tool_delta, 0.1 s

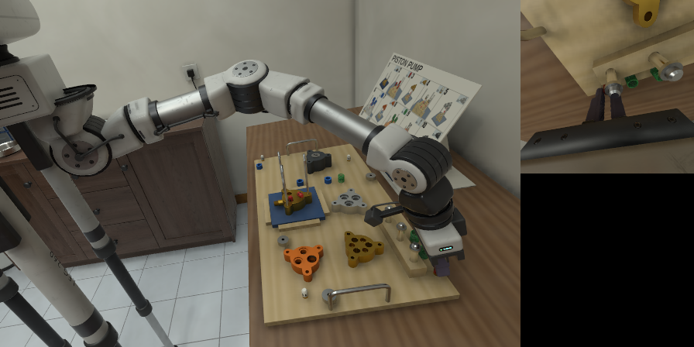R 248 464 362, 26 97 -3, 10 0 100, 11. Base. Camera 504, -9 52 85, 99 17 0

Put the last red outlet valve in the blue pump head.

R499500498500500500498 B500500500
